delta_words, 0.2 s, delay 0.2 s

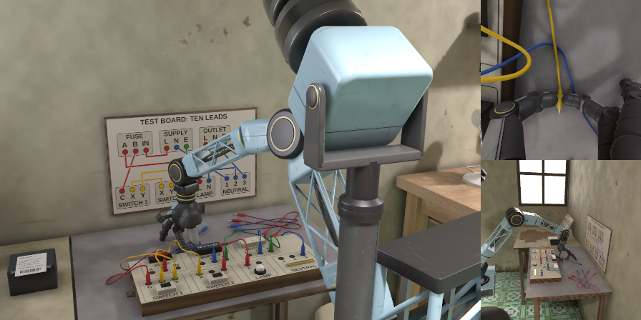R -178 694 1383, -4 100 5, -55 -7 83, 6, tips 0 -17 158, 30 110 167, 0 12 160, -30 111 168. Camera 1519, 0 27 96, 100 0 0

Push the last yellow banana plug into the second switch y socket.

R up 5 close 6t500503499i500501499m500495497r500500500
